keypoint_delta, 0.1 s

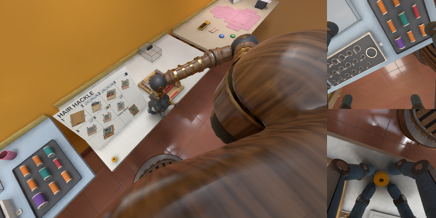R -25 746 396, 0 100 0, -92 0 -40, 42, tips 0 -31 179, 31 0 179, 0 31 179, -31 0 178. L -726 430 -99, 0 100 0, 44 0 90, 195, tips 0 110 179, 110 0 179, 0 -110 179, -110 0 179. Base. Camera 765, 0 88 48, 100 0 0

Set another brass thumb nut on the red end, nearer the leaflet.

R500502500495500499503500503t500500500i500500500m500499500r500500500 L500500500 B500500500
